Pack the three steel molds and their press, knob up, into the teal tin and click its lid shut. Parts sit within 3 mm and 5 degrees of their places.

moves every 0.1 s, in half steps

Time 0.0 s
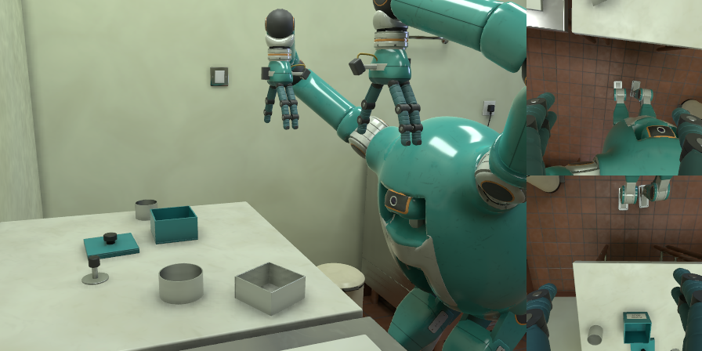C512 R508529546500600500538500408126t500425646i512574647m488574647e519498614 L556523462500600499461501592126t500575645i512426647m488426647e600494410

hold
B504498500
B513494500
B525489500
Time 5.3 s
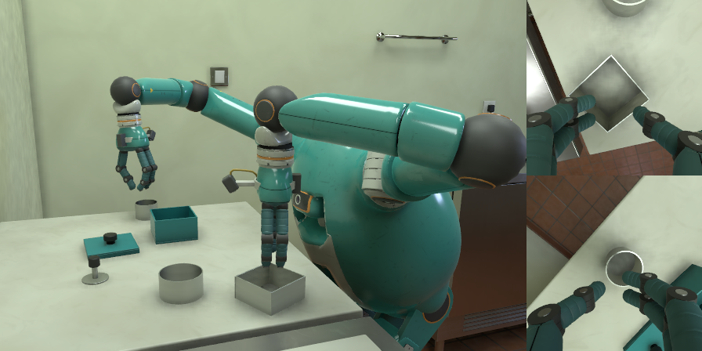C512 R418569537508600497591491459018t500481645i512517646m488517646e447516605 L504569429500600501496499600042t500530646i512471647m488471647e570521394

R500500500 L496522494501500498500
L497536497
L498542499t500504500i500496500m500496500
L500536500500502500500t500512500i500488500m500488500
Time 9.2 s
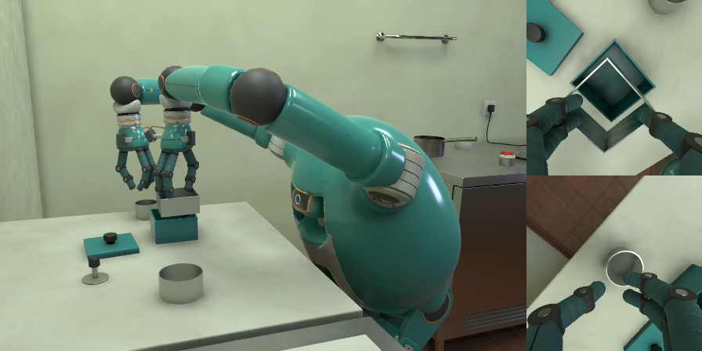C512 R418569537508600497591491459018t500481645i512517646m488517646e447516605 L452562501500600498542502591060t500534644i512457647m488457647e497508443

L491504512
L499500504500500500500
hold
hold
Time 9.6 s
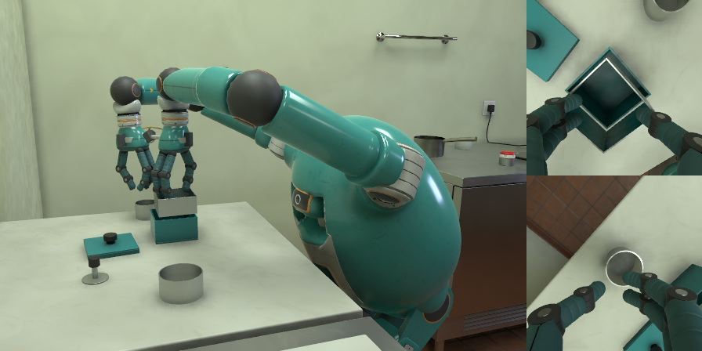C512 R418569537508600497591491459018t500481645i512517646m488517646e447516605 L450562503500600498542502591060t500533645i512456647m488456647e496508445

hold
hold
L495504502499500502500
L490512505
L492524503499500502500
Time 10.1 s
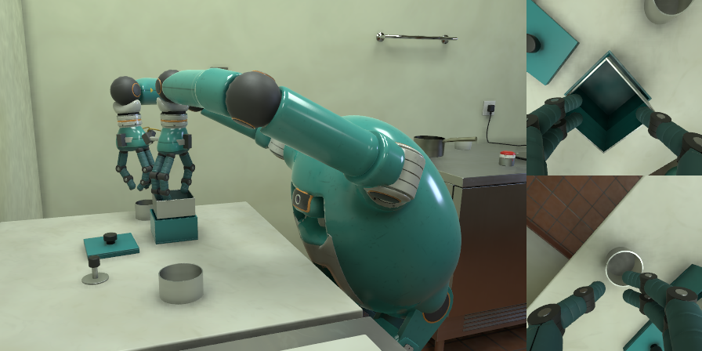C512 R418569537508600497591491459018t500481645i512517646m488517646e447516605 L449563503499600498542502591060t500533645i512456647m488456647e495509445

L497534501
L502538501499500502500
L502538501
L500534500
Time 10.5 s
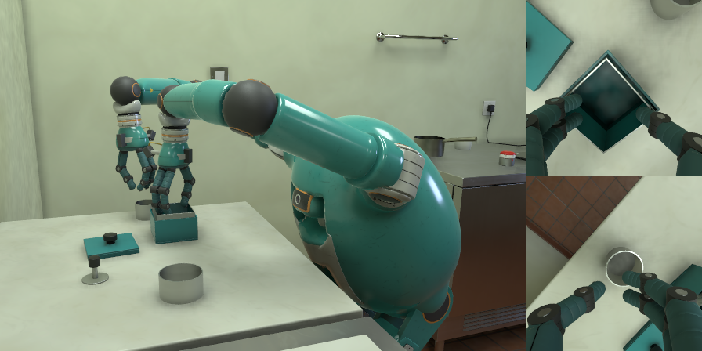C512 R418569537508600497591491459018t500481645i512517646m488517646e447516605 L449573503498600497541503591060t500533645i512456647m488456647e494512444

L500528500
L500520500
L500512500t500534498i500481498m500481498
L499504497t500512501i500499500m500499500
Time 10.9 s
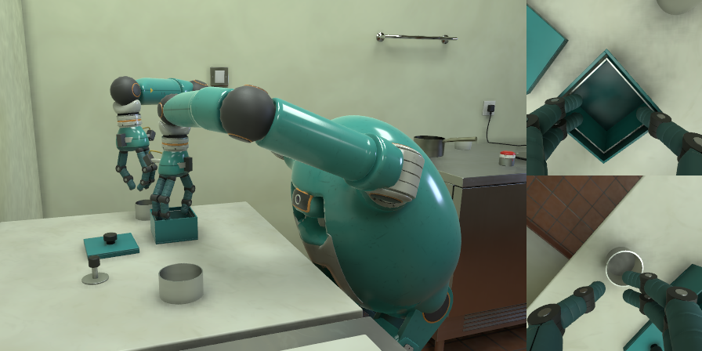C512 R418569537508600497591491459018t500481645i512517646m488517646e447516605 L449576503498600497542503591060t500534645i512457647m488457647e493515444

L498502495t500508501i500503500m500503500
L498500495t500502500i500504500m500504500
L498498495i500501500m500501500
L498498495t500492499i500504500m500504500
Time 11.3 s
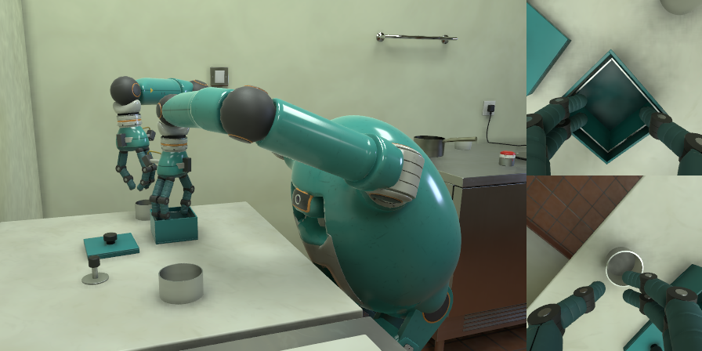C512 R418569537508600497591491459018t500481645i512517646m488517646e447516605 L448576502498600497542503591058t500537645i512462647m488462647e493515443

L498500495t500486498i500509499m500509499
Lt500486498i500511499m500510499
Lt500506501i500499500m500499500
Li500496501m500496501
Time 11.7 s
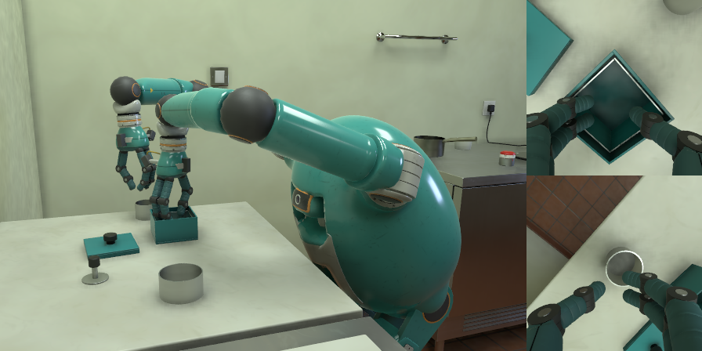C512 R418569537508600497591491459018t500481645i512517646m488517646e447516605 L448576502498600497542503591044t500529645i512468646m488468646e493515443

hold
hold
R499512504 L500486500
R496524509 L501474498t500496500i500504500m500504500
